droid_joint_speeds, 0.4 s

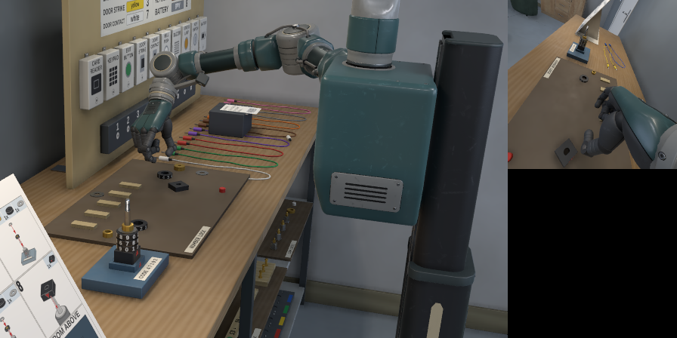R joints 98 65 -115 68 140 -79 -81, 503 -368 91, -20 7 -98, 25 97 2, 30, tips 16 16 107, 16 78 108, 7 43 74, -10 40 66, -22 39 60. Torso joints 647. Base. Camera 16 1088 605, 17 -93 -32, -98 -20 6

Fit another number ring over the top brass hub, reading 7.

[-0.17, 0.13, 0.06, -0.21, 0.09, 0.28, 0.21, 0.68, 0.000, 0.000, 0.000, 0.000, 0.000, 0.000, 0.000, 0.000, 0.000, 0.000, 0.000, 0.000, 0.000, 0.000, 0.000, 0.000, 0.000, 0.000, 0.000]
